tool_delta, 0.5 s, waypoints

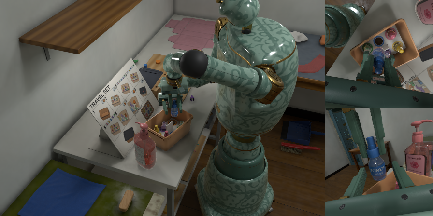R 36 954 1156, 13 -1 -99, -99 0 -13, 55. L 39 910 1146, 1 100 -1, -100 1 -8, 22. Base. Camera 1898, -1 63 78, 100 2 0

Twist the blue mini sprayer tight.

R499500518499500500500 L500500500500500386478 B500500500
